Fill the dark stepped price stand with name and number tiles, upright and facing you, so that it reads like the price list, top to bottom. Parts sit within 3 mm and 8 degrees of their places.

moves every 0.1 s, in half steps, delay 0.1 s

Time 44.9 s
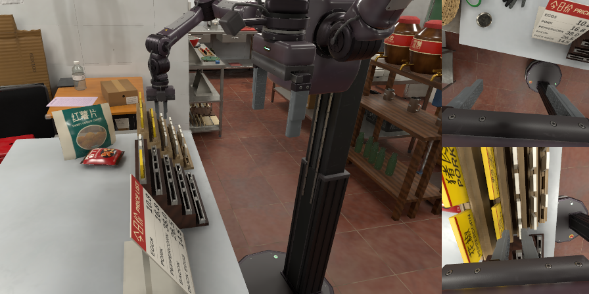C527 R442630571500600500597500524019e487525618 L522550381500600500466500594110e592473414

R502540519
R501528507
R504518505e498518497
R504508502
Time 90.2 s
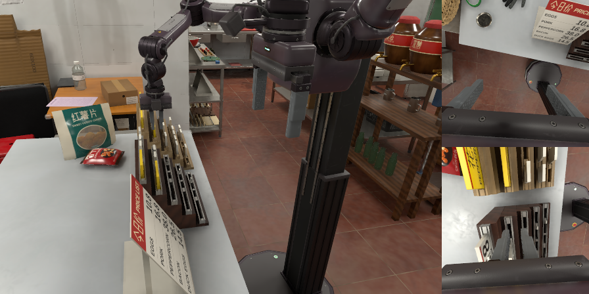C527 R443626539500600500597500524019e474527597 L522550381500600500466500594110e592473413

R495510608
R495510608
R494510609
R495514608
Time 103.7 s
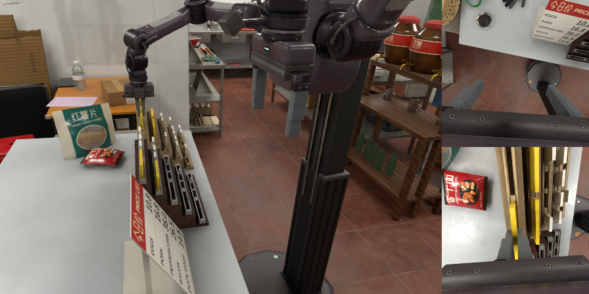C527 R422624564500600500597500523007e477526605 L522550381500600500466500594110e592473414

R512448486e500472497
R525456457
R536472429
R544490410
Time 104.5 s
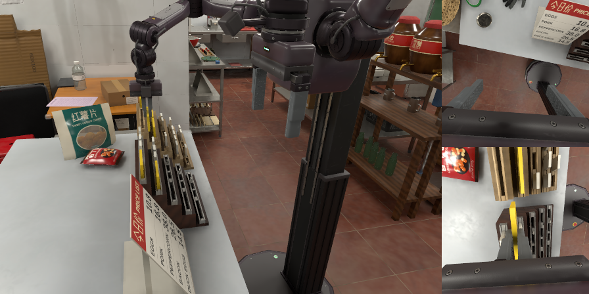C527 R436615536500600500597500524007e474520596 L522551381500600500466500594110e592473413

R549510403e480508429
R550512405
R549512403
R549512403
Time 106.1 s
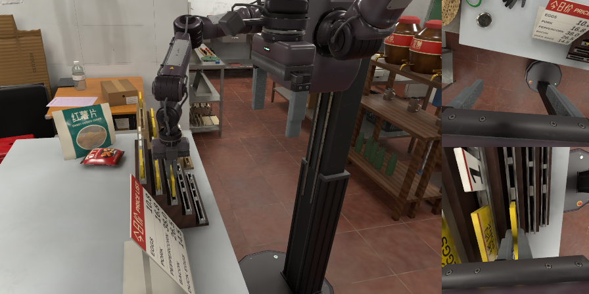C527 R464643478500600500597500524007e473539544 L522550381500600500466500594110e592472413

hold
hold
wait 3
R502498506
hold
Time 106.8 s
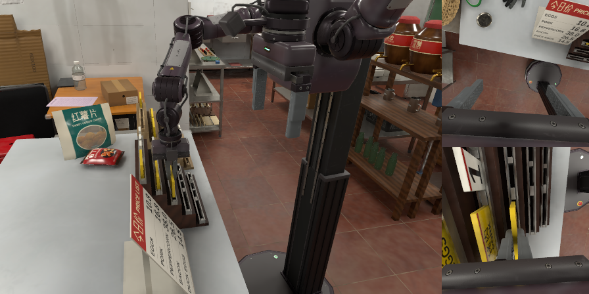C527 R464643478500600500597500524007e474539544 L522550381500600500466500594110e592472413

hold
hold
R500500503
R500506503500502500500
R502510503
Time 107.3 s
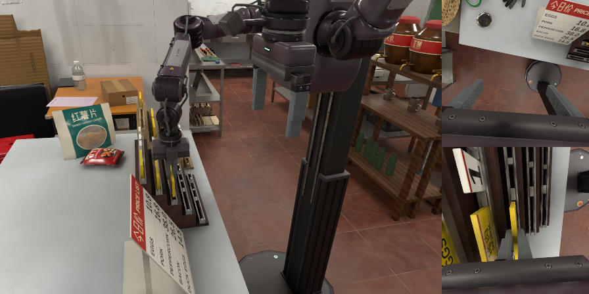C527 R464643478500600500597500524007e473539544 L522550381500600500466500594110e592472413

R502508503
R502508503
R502510503
R502510503
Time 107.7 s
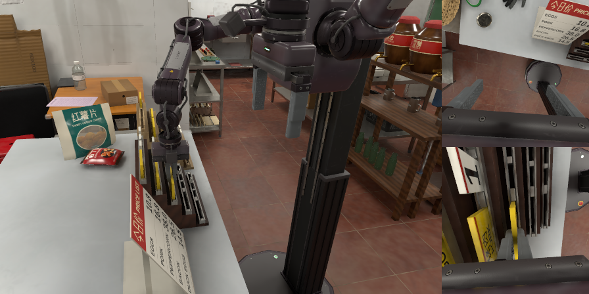C527 R464645478500600500597500523007e474541543 L522550381500600500466500594110e592472413

R501510504
R501508504
R501508504
R501506502
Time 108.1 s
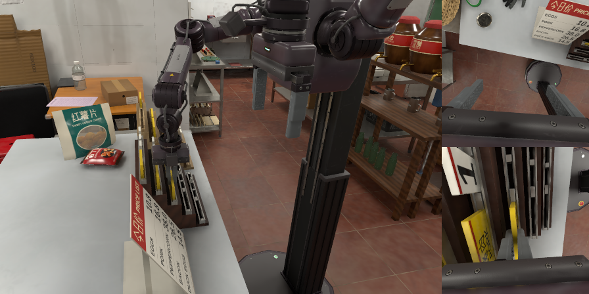C527 R464648478500600500597500523007e474542543 L522550381500600500466500594110e592472413

R501502502
hold
hold
R501502504500500500512
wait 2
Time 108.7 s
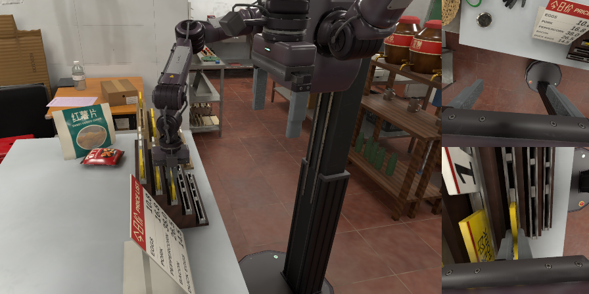C527 R464649478500600500597500524007e475543542 L522550381500600500466500594110e592472413

hold
hold
hold
R501492502
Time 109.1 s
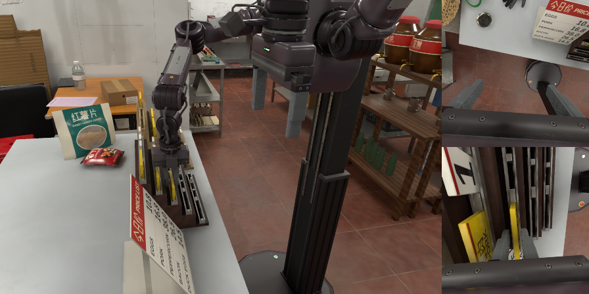C527 R464649478500600500597500524019e475543542 L522551381500600500466500594110e592472413

R504480502
R503468508
R500458516e490472516
R499456534e484468528
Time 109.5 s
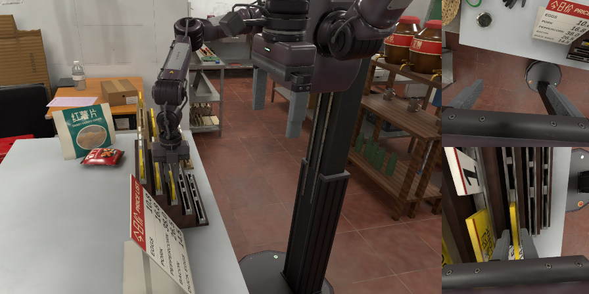C527 R464644479500600500597500523019e474541544 L522551381500600500466500594110e592472413

R497464561e481470553
R494478583
R494492599
R494500603
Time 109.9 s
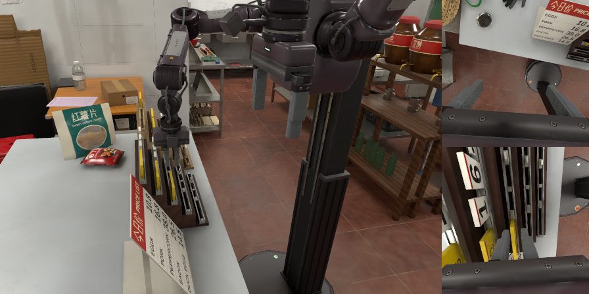C527 R462638493500600500597500523019e470534556 L522550381500600500466500594110e592473413

R494504603
R494506603
R494506603e510488584
R493506605e514486580
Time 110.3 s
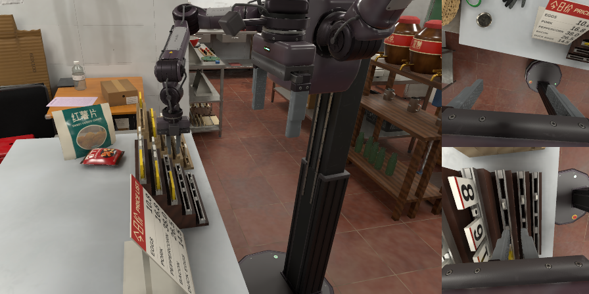C527 R461639513500600500597500524019e469533578 L522550381500600500466500594110e592473413

R493506605
R493506605
R493504605
R494508606
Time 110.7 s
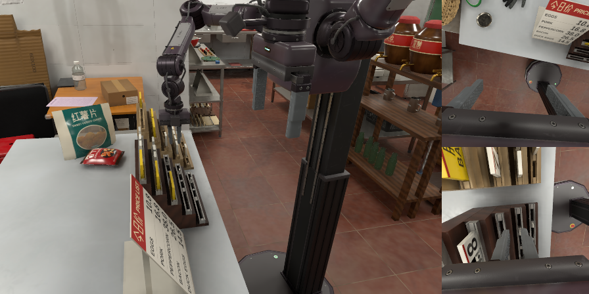C527 R459640539500600500597500524019e474530597 L522550381500600500466500594110e592473413

R494514603
R495522591
R495530575
R496534554
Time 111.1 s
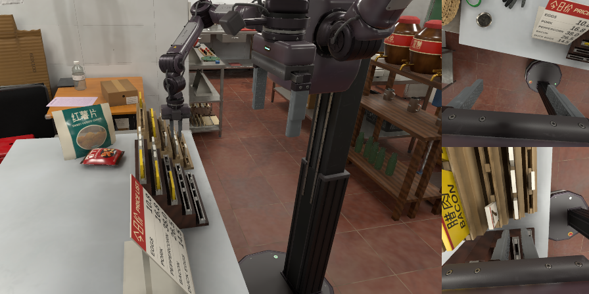C527 R457645560500600500597500524019e483531613 L522550381500600500466500594110e592473413

R499534531
R501526514
R501518504
R501510502
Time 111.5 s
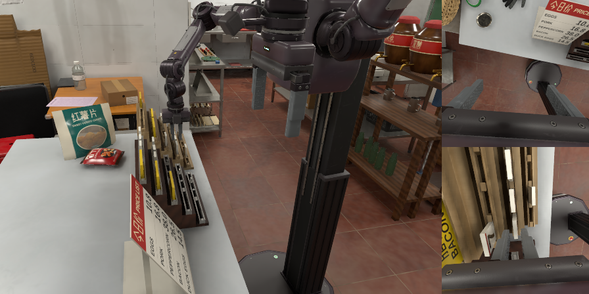C527 R457651566500600500597500524019e485533616 L522550381500600500466500594110e591473413

hold
hold
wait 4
R502500499
R503500498
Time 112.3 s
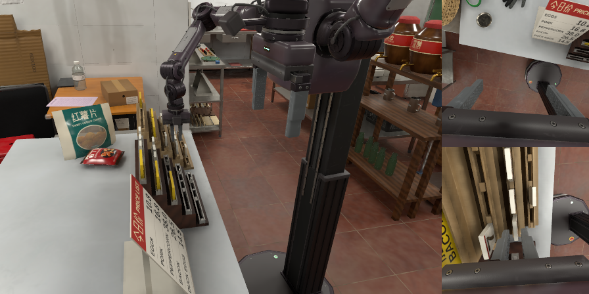C527 R457652566500600500597500524019e485534616 L522550381500600500466500594110e592473413

R502498499
hold
hold
R503508500e499514496
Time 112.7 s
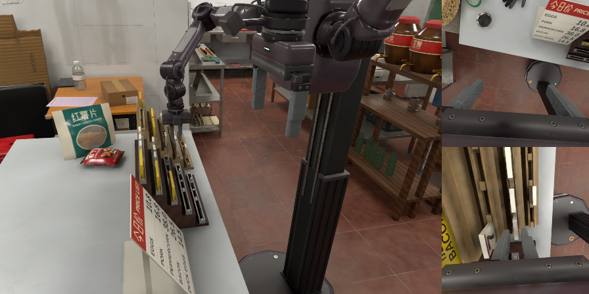C527 R456652566500600500597500523019e485534615 L522550381500600500466500594110e592473413

R503518500e499520496
R504526502e497522492
R501528502
R501524502
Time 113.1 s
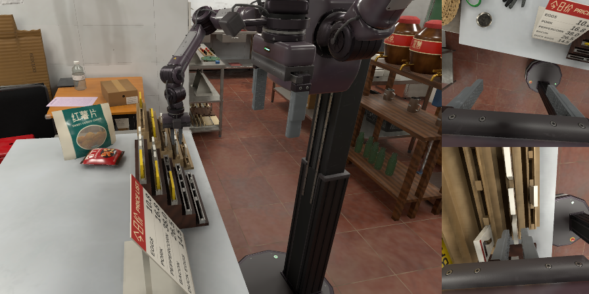C527 R457657566500600500597500524019e485537615 L522550381500600500466500594110e592473413

R503516500
R503508500
hold
hold
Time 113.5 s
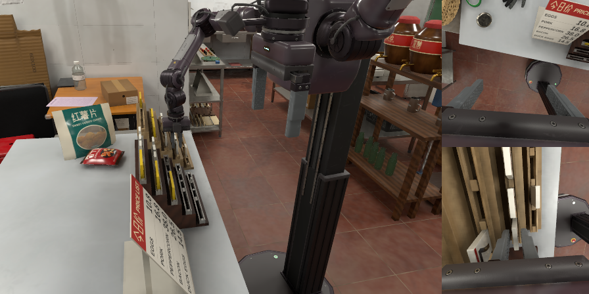C527 R457660566500600500597500524019e484539614 L522550381500600500466500594110e592473413

R501498502500500500481
hold
hold
hold
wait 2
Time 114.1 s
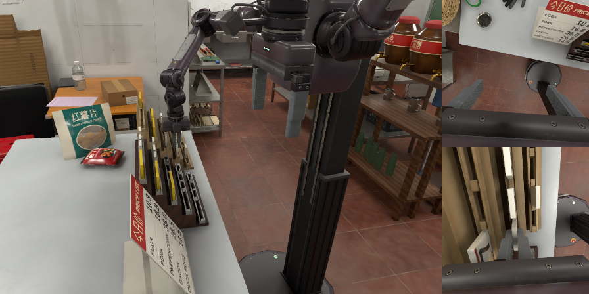C527 R457660566500600500597500524007e484539613 L522550381500600500466500594110e592473413

R503496500
R503488500
R501476502
R501460502
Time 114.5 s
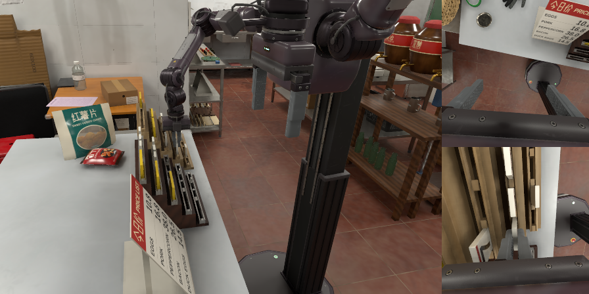C527 R457658566500600500597500524007e484539614 L522550381500600500466500594110e592473413

R503448498
R503446475
R503450449
R504460421
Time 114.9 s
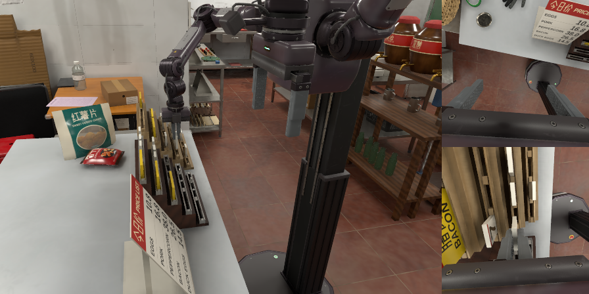C527 R457648562500600500597500523007e486535617 L522550381500600500466500594110e592473413

R503470404e455494436
R504478395
R504482395
R507484398
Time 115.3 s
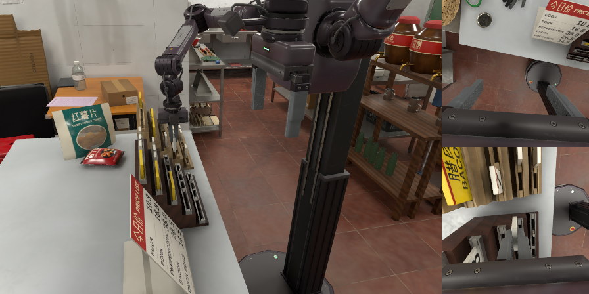C527 R457641540500600500597500524007e477534604 L522551381500600500466500594110e591472413

R507484398
R504486398e473504404
R504488401e480500406
R502496412
